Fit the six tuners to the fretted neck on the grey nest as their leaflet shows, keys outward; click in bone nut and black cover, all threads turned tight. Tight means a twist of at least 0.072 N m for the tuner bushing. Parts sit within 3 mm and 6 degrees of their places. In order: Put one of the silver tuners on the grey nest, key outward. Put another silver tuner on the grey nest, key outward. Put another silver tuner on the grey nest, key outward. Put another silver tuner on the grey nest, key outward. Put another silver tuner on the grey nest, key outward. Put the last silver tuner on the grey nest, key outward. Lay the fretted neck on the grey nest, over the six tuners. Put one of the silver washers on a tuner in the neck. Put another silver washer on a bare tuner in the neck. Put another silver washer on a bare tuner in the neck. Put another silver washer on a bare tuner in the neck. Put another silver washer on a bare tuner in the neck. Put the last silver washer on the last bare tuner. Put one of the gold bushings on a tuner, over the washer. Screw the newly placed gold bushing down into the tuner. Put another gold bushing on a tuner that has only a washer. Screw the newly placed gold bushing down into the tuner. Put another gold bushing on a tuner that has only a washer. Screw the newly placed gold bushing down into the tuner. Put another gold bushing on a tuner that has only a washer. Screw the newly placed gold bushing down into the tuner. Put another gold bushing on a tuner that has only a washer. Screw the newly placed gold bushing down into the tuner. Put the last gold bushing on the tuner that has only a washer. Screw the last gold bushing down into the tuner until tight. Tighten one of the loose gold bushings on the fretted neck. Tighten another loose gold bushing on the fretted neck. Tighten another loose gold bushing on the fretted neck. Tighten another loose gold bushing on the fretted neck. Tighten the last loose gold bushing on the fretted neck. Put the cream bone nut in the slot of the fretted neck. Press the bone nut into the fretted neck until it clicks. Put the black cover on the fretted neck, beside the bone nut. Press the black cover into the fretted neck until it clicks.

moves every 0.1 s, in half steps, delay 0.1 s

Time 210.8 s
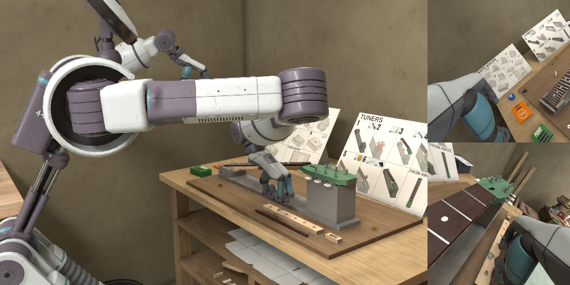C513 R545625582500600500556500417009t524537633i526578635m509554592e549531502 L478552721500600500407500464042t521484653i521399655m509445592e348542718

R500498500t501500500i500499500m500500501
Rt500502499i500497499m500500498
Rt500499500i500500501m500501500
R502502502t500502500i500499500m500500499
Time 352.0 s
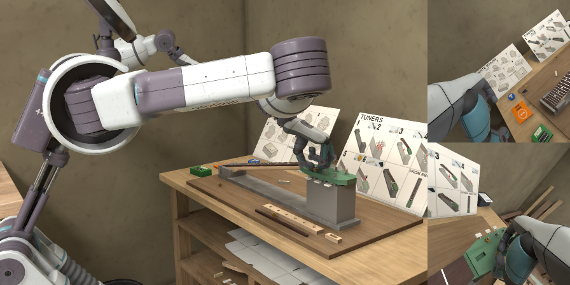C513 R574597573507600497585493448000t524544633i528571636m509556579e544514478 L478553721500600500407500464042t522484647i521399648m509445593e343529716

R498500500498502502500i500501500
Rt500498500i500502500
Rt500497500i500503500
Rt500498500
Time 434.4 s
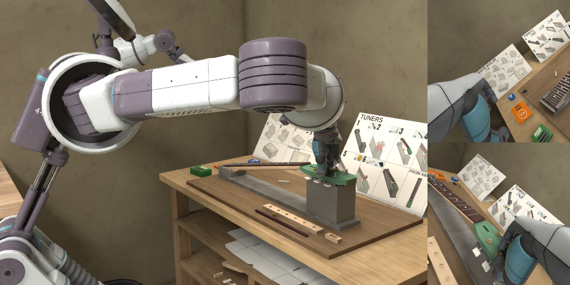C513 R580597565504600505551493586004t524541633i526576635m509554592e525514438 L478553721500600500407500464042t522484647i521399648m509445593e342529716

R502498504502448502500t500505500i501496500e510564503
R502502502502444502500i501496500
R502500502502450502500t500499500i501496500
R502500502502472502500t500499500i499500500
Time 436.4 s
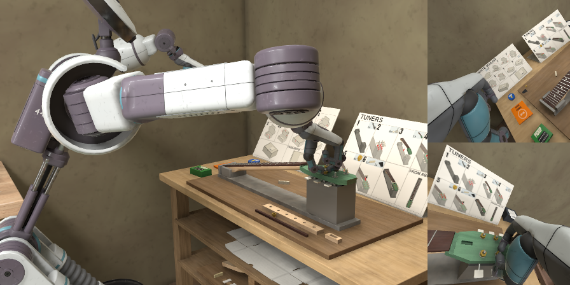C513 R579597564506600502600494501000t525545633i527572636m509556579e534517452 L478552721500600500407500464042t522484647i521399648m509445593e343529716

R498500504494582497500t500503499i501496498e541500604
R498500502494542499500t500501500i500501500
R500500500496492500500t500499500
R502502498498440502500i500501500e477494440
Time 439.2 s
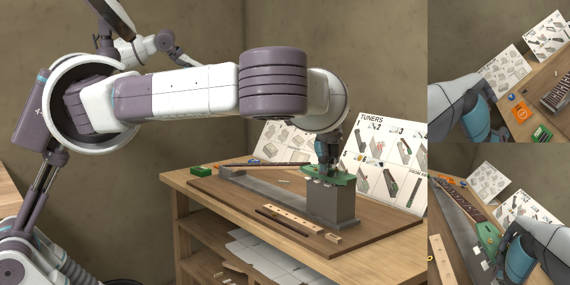C513 R580597565503600506550493586000t525544633i527572636m509554585e525516437 L478552721500600500407500464042t522484647i521399648m509445593e343529716

R498502498498560500500m500500497e509502511
R498502500498564498500m500501497
R498500500498572496500e525496536
R496500500498582498500
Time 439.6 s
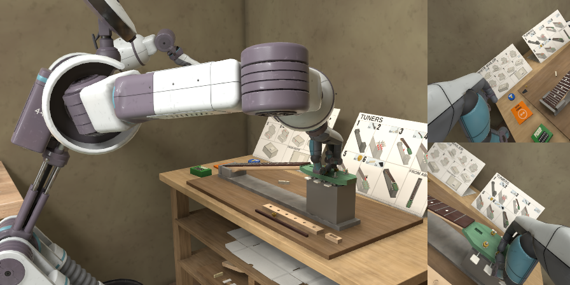C513 R580597565505600504581494558000t525544633i527572636m509555580e526516439 L478552721500600500407500464042t522484647i521399648m509445593e343529716

R498500500498590498500e545488578
R496500502498596498500
R496500502496602498500e555490620
R498500502496602500500i501493497
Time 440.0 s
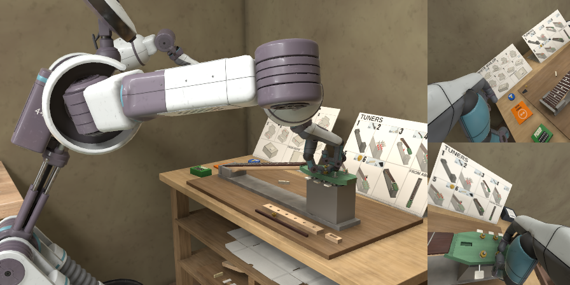C513 R579597564507600502600493497000t525544633i527572636m509555579e535515453 L478552721500600500407500464042t522484647i521399648m509445593e343529716

R498500502494574499500t500503499i501497499e536500594
R498500502494536499500t501500500i500501500
Rt500499500
hold
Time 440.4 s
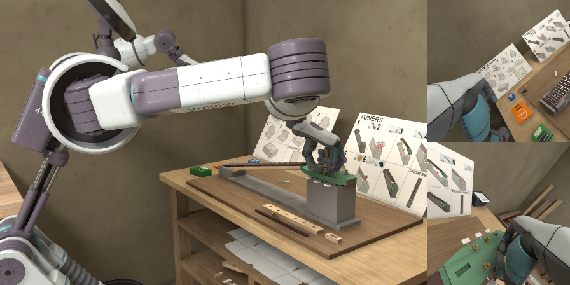C513 R579597565506600497585493448000t525544633i527572636m509555579e542515470 L478553721500600500407500464042t522484647i521399648m509445593e343529716

Rt500498500i500502500m500500501
Rt500497500i500503500m500499507
Rm500500507
R502500498500470500500t499499500m500500508
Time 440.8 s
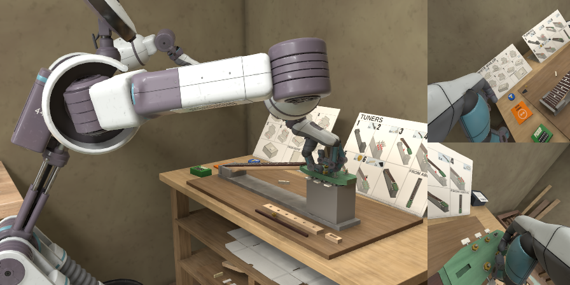C513 R579597565506600496585493447002t525542633i527574636m509555581e542515471 L478552721500600500407500464042t522484647i521399648m509445593e343529716

R502500498500428500500m500500507e471496423
R503500494502404500500
R503498494502398502500m500500503e446506383
R502500496502402502500
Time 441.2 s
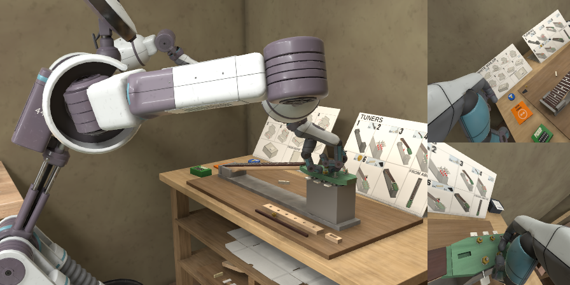C513 R579597565507600498599493487004t524541633i527575636m509554591e537515459 L478553721500600500407500464042t522484647i521399648m509445593e343529716

R502498502504406500500e448510407
R504498502506416501500
R502498500506428503500e468484457
R502502498504436502500
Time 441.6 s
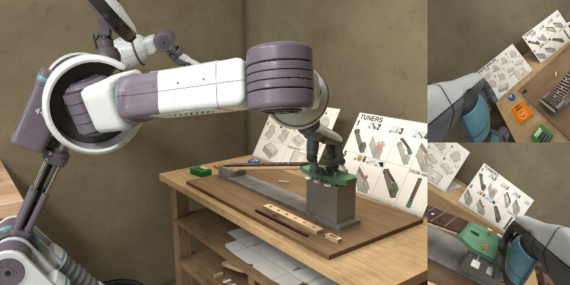C513 R580597565506600502585494552004t524541633i527575636m509554592e528516441 L478552721500600500407500464042t522484647i521399648m509445593e342529716

R504498500504440500500
R504498500504446502500
R504498502502450502500
R504498502502452502500t500501500i500499500e504524498
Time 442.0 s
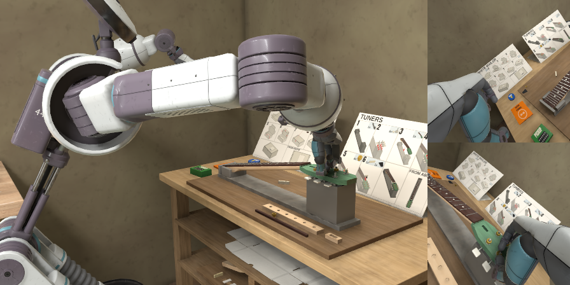C513 R580597565504600505555494583004t524541633i527575636m509554592e525513438 L478552721500600500407500464042t522484647i521399648m509445593e343530716

R502500504502450502500t500504500i500495500e508552497
R502500502502446502500t500505500i500494500e512562505
R502502502502444502500t500504500i500494500
R502500502502460502500t500500499i500498498
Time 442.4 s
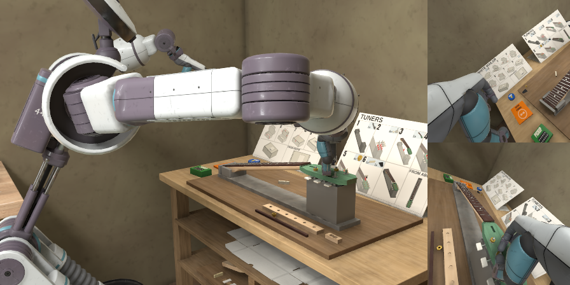C513 R580597565502600506521494598000t524544633i527572636m509554592e526521438 L478553721500600500407500464042t522484647i521399648m509445593e343529716

Rt500503498i501496497m500500498
R500502500500512500500i501496497m500499496
R498500498500536500500t500505498i501494497
R498500498500550500500t500506498m500500496e486468483
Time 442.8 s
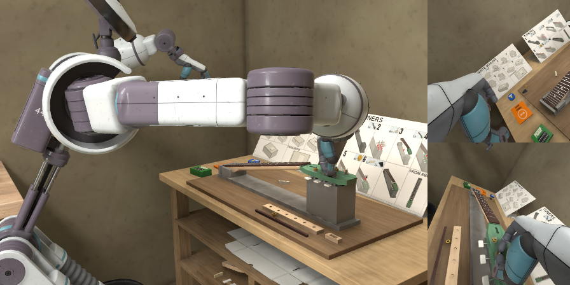C513 R580597566500600507507493599000t524544633i527571636m509554590e528525439 L478553721500600500407500464042t522484647i521399648m509445593e343529716

R498502498500554500500t501506497m500500496
R498500498500552498500t501507497i501493496m500500496e489466491
R498500498500550498500m500500496e492464497
R498500498500550498500m500500496
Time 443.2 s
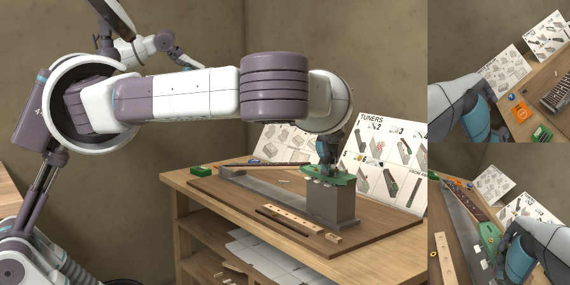C513 R580597565502600506543493590000t524544633i527571636m509554585e525518437 L478552721500600500407500464042t522484647i521399648m509445593e343529716

R496500498500556498500
R498500498500560498500m500501497
R498500500500562498500e516504522
R496500500498572498500
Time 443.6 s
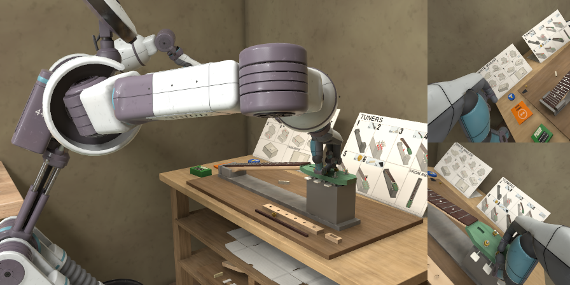C513 R580597565505600505575493566000t524544633i527572636m509554581e525517438 L478552721500600500407500464042t522484647i521399648m509445593e343530716

R496500500498584498500e538490564
R496500500498592498500m500501499
R498500502496598498500e555488605
R498500502496602498500e555490622
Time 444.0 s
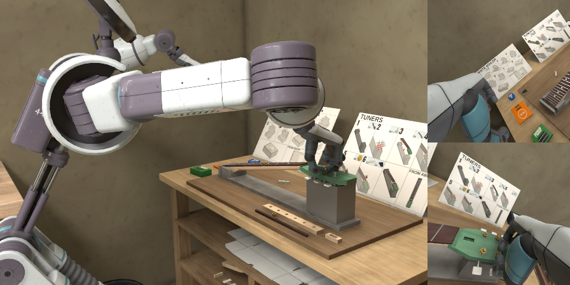C513 R579597564506600502599493513000t525544633i527572636m509555579e532516449 L478553721500600500407500464042t522484647i521399648m509445593e343530716

R498500502496600498500t500505498i501493497
R498500502496570500500t500502499i500497499e534500587
R498500502496532500500t501500500i500501500
R498500500496510500500
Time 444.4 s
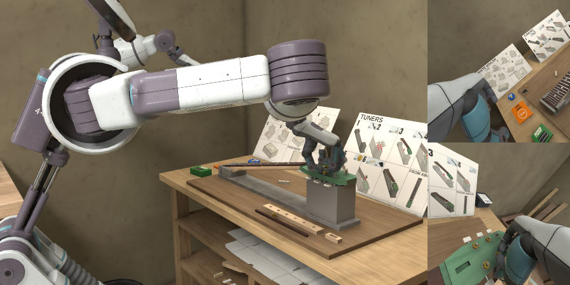C513 R579597565506600498587493451000t523544633i527572636m509556579e541515469 L478553721500600500407500464042t522484647i521399648m509445593e343529716

Rt501499500i500502500
hold
Rt500497500i500503500m500499505
Rt500498500m500500507
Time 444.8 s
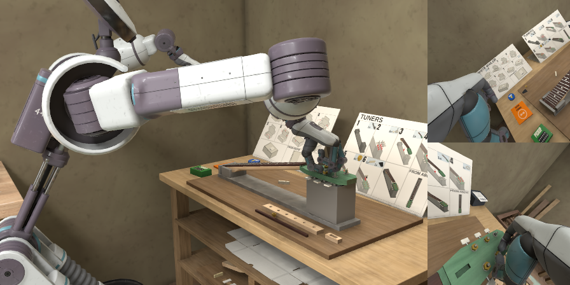C513 R579597564506600496584493447001t524543633i527573636m509556579e542515471 L478552721500600500407500464042t522484647i521399648m509445593e343529716

Rm500500507
R500490500t500499500i500501500m499500507
R500466502500498500500t500495500i499505499m499499506
R498454518500496500500m500499505
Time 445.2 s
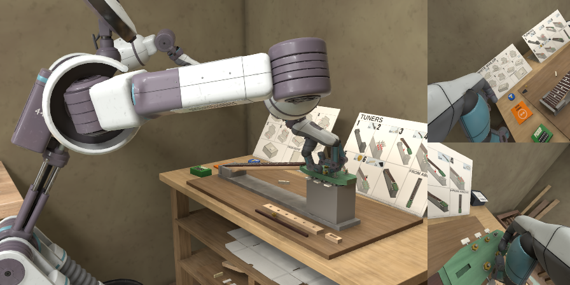C513 R579596564506600496584493447004t524541633i527576636m509555587e542515472 L478552721500600500407500464042t522484647i521399648m509445593e343529716

R492468547502492500500m500500502e507484535
R487492577500488502500m500500502e515490558
R485510597500484502500m500500501e519496582
R482522607500480502500e518504584
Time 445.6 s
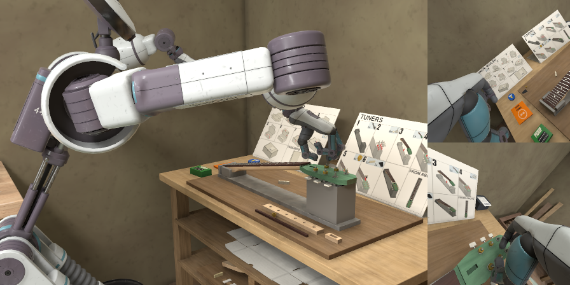C513 R577590573506600497587493452011t524537633i526580635m508554592e543511478 L478552720500600500407500464042t522484647i521399648m509445593e342529716

R482516611502478500500e516506584
R480518609502476500500e513510581
R480520607502474500500e509512579
R482518609502474502500e505514577 Le498494498
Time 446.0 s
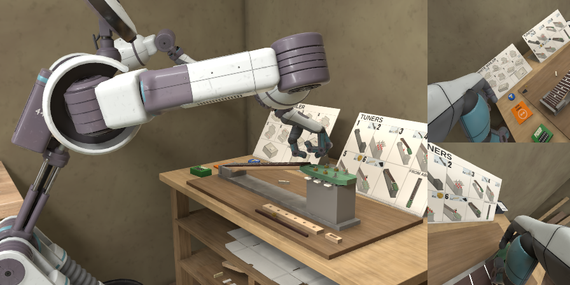C513 R574594597505600497594494466011t524536633i526580635m508554593e547513497 L478553721500600500407500464042t522484647i521399648m509445593e343530716

R482518611502474502500e503514577
R482518609504474500500e499510580
R480524607502474500500e497516578
R482518609502474500500e495520574
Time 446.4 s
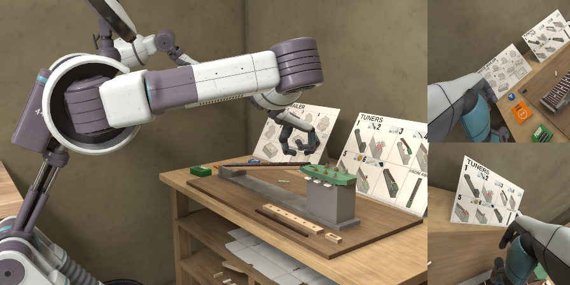C513 R570598620504600498599496484011t524536633i526581635m508554593e547515514 L478553721500600500407500464042t522484647i521399648m509445593e343529716

R482522609502474502500e493524574
R482520609504474502500e489522575
R482516609504474500500e485516575
R482516609502472500500e481516577
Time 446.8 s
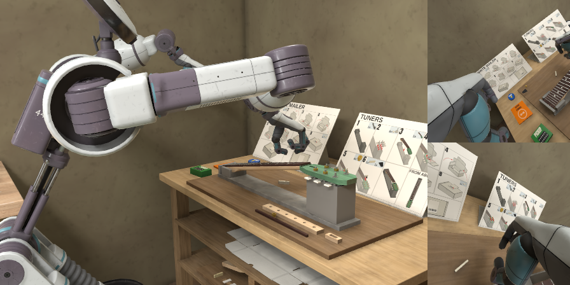C513 R566603643502600499600498503011t524536633i526581635m508554593e546520532 L478553721500600500407500464042t522484647i521399648m509445593e343530716

R480524607502472502500e481528575
R482518611502474500500e477528572
R482522609502474500500e473528578
R484516611502474500500e469528574
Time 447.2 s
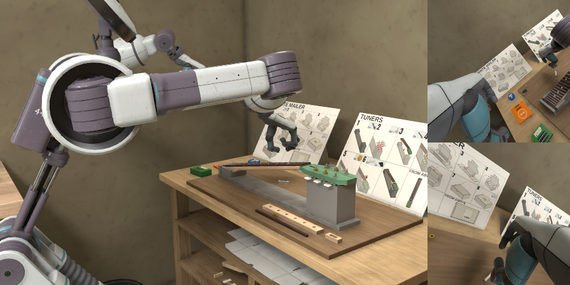C513 R562607667501600499597499523011t524536633i526581635m508554593e541524549 L478553721500600500407500464042t522484647i521399648m509445593e343529716

R482518609504474500500e469556572
R480522609504476500500e466590567
R484522609502478500500e455602570
R485536597502480500500e448608568
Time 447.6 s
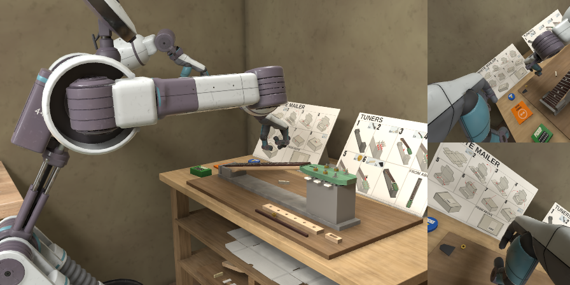C513 R558610690500600499591500541011t524536633i526581635m508554593e534535566 L478552721500600500407500464042t522484647i521399648m509445593e343529716

R490558569502484500500e453590550
R496570540502490498500e467558529
R501566514502494498500e483542510
R502546502504496498500e496526498
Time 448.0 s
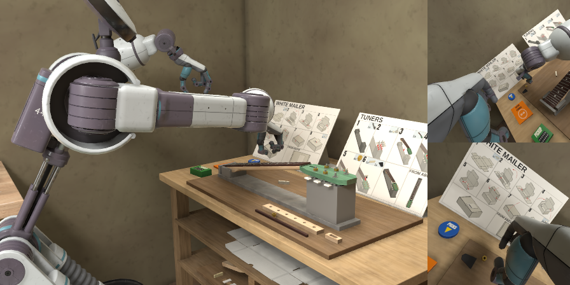C513 R555621706499600498586502551011t524536633i526581635m508554593e524553578 L478553721500600500407500464042t522484647i521399648m509445593e343529716

R502522498
hold
hold
R495512508
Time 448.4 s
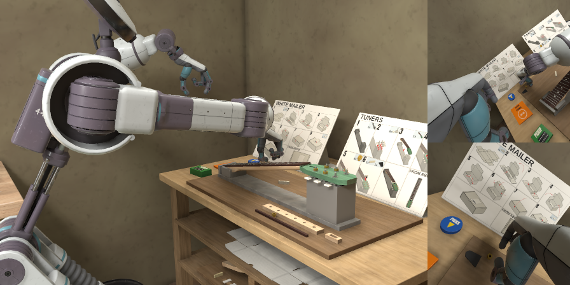C513 R555627706499600500585501553011t524536633i526581635m508554593e523556578 L478552721500600500407500464042t522484647i521399648m509445593e343529716

R491524515500498500500
R491526513
R495522508
R498518504
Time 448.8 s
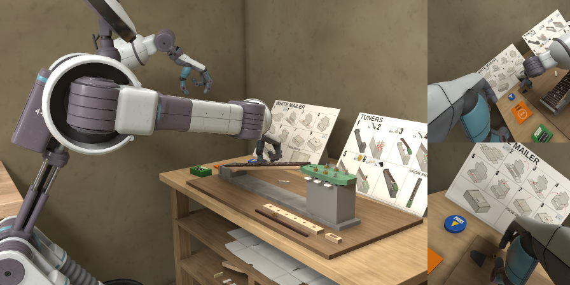C513 R554631709499600500585501553011t524536633i526581635m508554593e520558580 L478553721500600500407500464042t522484647i521399648m509445593e343529716

R500516500
R500510498
hold
hold
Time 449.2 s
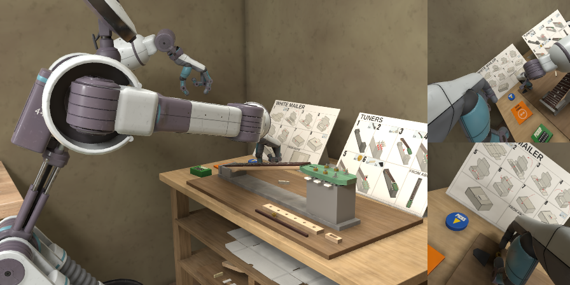C513 R554634709499600500585501553011t524536633i526581635m508554593e519560581 L478552721500600500407500464042t522484647i521399648m509445593e343529716

Rt500502500i500499500
Rt500505500i501495500
hold
Ri501495500
Rt500502500i500495500
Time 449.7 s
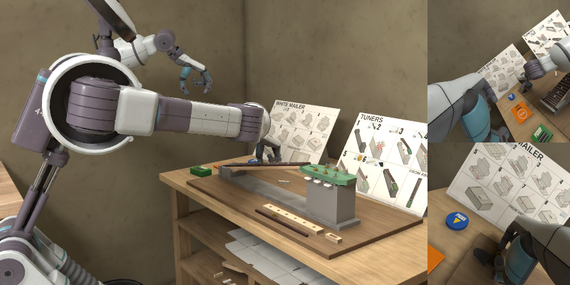C513 R554634709499600500585500553005t524540633i527577635m508554593e519560581 L478552721500600500407500464042t522484647i521399648m509445593e343529716

Ri500496500
Rt499503500i500495500
Rt500504500i501495500
Rt500504500i501495500
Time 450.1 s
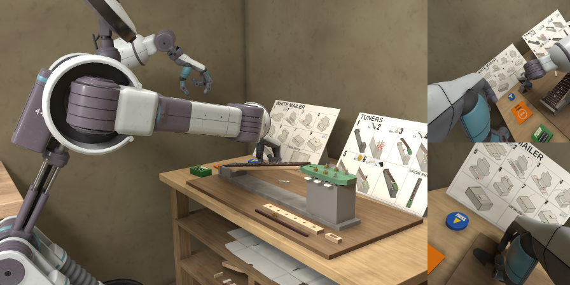C513 R554634709499600500585500553000t524542633i527571635m508554593e519560581 L478552721500600500407500464042t522484647i521399648m509445593e343529716

Rt500501499i500499499
Rt500503497i500497497m500500497
Rm500499496
Rt501504498i501496498m500500496
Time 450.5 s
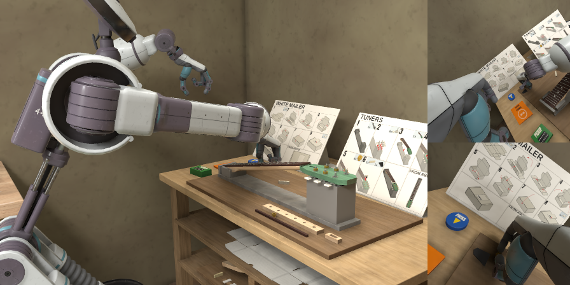C513 R554634709499600500585500553000t524543633i527570635m509554592e520560581 L478552721500600500407500464042t522484647i521399648m509445593e343529716

Rm500500496
Rm500500496
Rm500500496
hold
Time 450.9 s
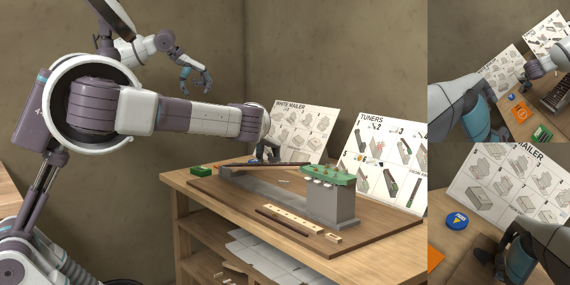C513 R554634709499600500585500553000t524543633i527570635m509554586e520560581 L478552721500600500407500464042t522484647i521399648m509445593e343529716

R500496500m500500496
R500474498500498500500
R503450492
R513444463500494500500e544464456
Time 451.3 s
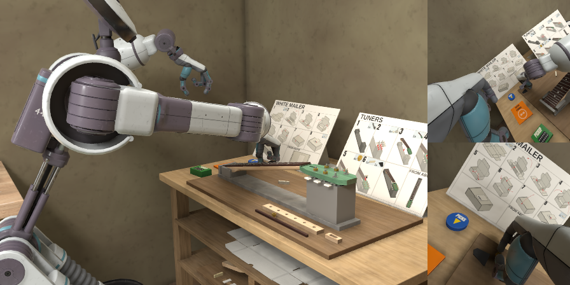C513 R553632709499600500584500554000t524543633i527570635m509554582e520560580 L478553721500600500407500464042t522484647i521399648m509445593e342529716

R520454432500490500500
R528464408500488500500
R529470400500484502500
R531474398498480504500e559480387
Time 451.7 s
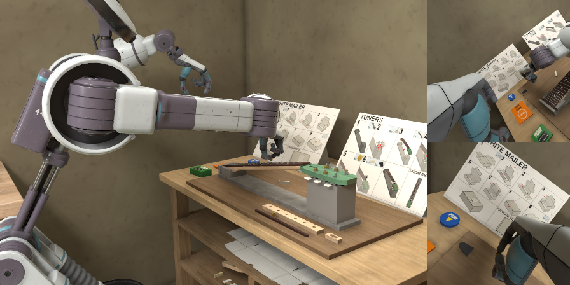C513 R557622697501600500581499559000t524543633i527570635m509554581e532554566 L478553721500600500407500464042t522484647i521399648m509445593e342529716

R531474398498478504500e550478388
R529472400498478502500e542482387
R529474398500476502500e536484387
R529476398500476504500e529486384
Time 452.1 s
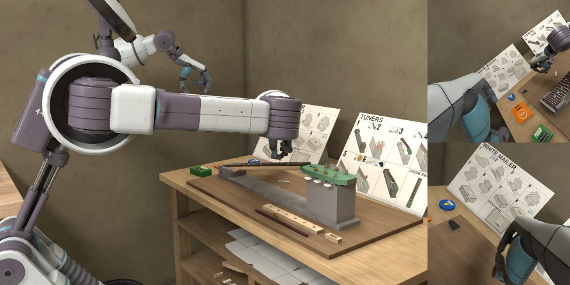C513 R563615675501600500571499570000t524543633i527570635m509554581e543550541 L478552721500600500407500464042t522484647i521399648m509445593e342529716

R531474398500476504500e522482390
R531474398498476502500e516482391
R531474398498476502500e512482393
R529472398500476504500e506486394
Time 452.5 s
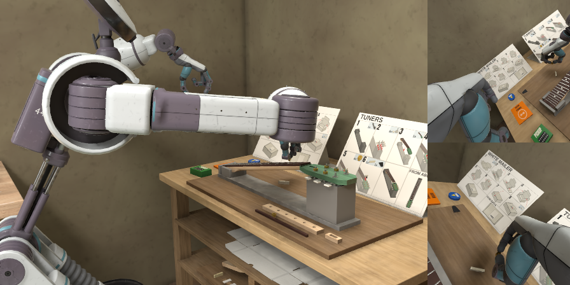C513 R569610654501600500557499582000t524543633i527570635m509554581e548547517 L478552721500600500407500464042t522484647i521399648m509445593e342529716

R529472398500476504500e501482400
R531472398500476502500
R531474398500476502500
R531474398498476502500
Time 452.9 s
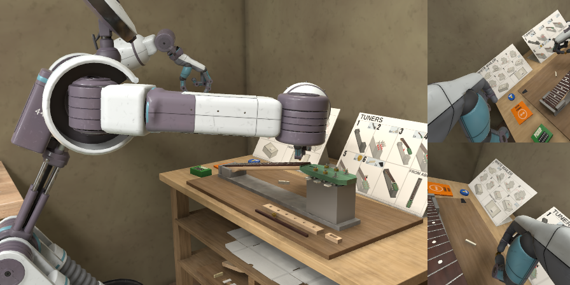C513 R575604632501600500542499591000t524543633i527570635m509554581e548543495 L478552721500600500407500464042t522484647i521399648m509445593e342529716

R531472398498478502500e486486416
R529472398500476504500e482488416
R531472398500476504500e481494424
R531476398500476502500e478498428
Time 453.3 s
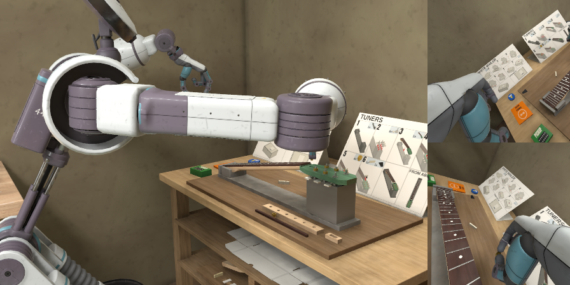C513 R581598611501600500526500597000t524543633i527570635m509554581e545541477 L478552721500600500407500464042t522484647i521399648m509445593e342529716

R531474400500476502500
R531472400498476502500
R531474398498478502500
R531474398500480502500e478494450
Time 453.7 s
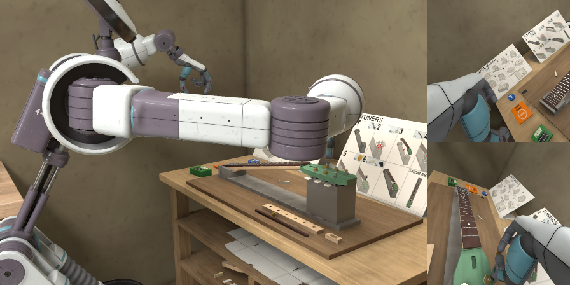C513 R588592589501600500509500600000t524543633i527570635m509554581e540541462 L478552721500600500407500464042t522484647i521399648m509445593e342529716

R529476402500482502500e478492452
R526482414498486502500e481494462
R520498432498490502500e485502470
R514516461498492502500
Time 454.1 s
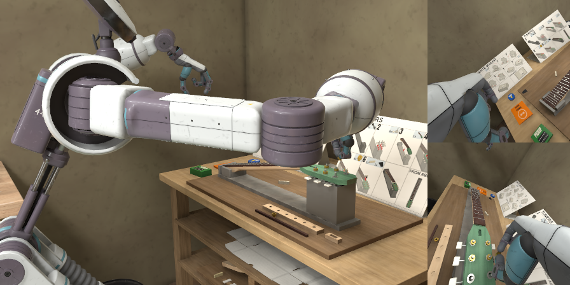C513 R593587569500600500496500600000t524543633i527570635m509554581e535541451 L478552721500600500407500464042t522484647i521399648m509445593e343529716

R505534484
R502526500
hold
R500500500
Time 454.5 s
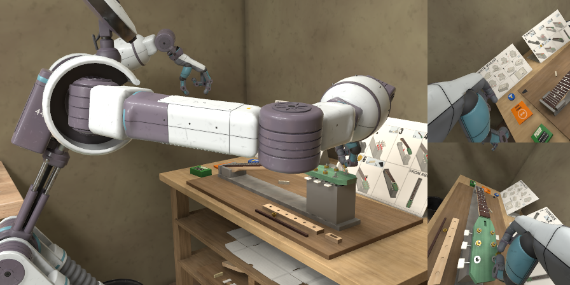C513 R595592564500600500492500600000t524543633i527570635m509554581e534543450 L478553721500600500407500464042t522484647i521399648m509445593e343529716

hold
hold
R502502498500498500500
R504502496
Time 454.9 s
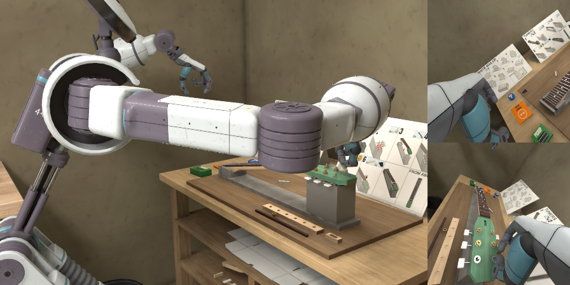C513 R595592564500600500493500600000t524543633i527570635m509554581e534543450 L478552721500600500407500464042t522484647i521399648m509445593e343529716

hold
hold
R500502500
R500504500
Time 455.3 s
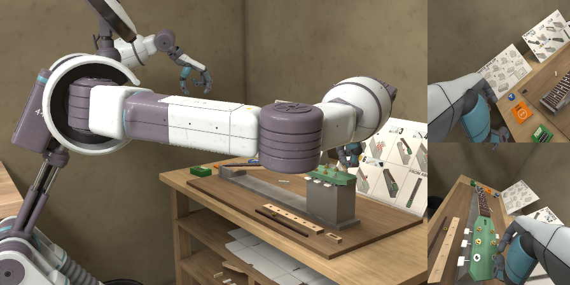C513 R595592563500600500492500600000t524543633i527570635m509554581e534543450 L478552721500600500407500464042t522484647i521399648m509445593e343529716

R500508500
R500508500
hold
hold
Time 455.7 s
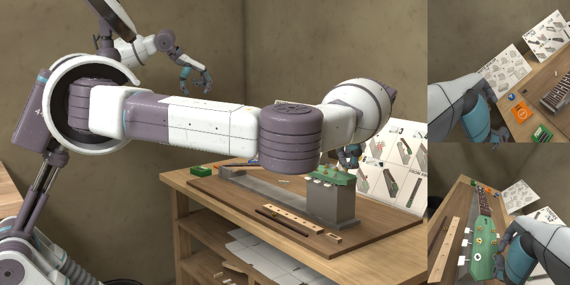C513 R595593563500600500492500600000t524543633i527570635m509554581e534543450 L478552721500600500407500464042t522484647i521399648m509445593e343529716

hold
R500506500t501506498i501494497m500501499
R500512500m500501498
R500514500m500501498
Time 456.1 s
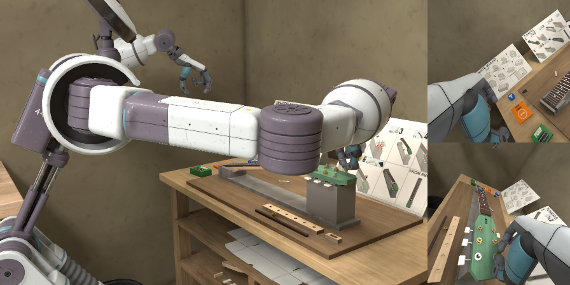C513 R595594563500600500492500600000t524543633i527570635m509555581e534544450 L478552721500600500407500464042t522484647i521399648m509445593e343529716

R500510500
R500508500
R500506500500506500500
R500506498500532500500e488478475
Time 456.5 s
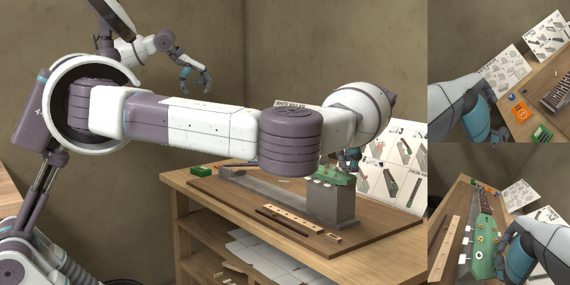C513 R595596563500600500492500600000t524543633i527570635m509555579e534545450 L478552721500600500407500464042t522484647i521399648m509445593e343529716

R500506496500560500500
R498506496500570500500
R498506496500570498500e481478468
R498506496500568498500e486472477
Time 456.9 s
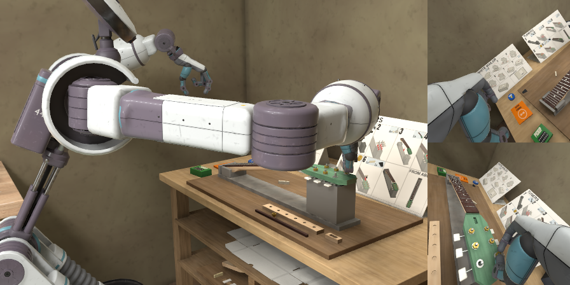C513 R595596563499600499533501594000t524543633i527570635m509555579e531540444 L477552721500600500407500464042t522484647i521399648m509445593e343529716

R498506498500568498500e491472485
R498506496500568498500
R498502498500568498500
R498502498500572498500
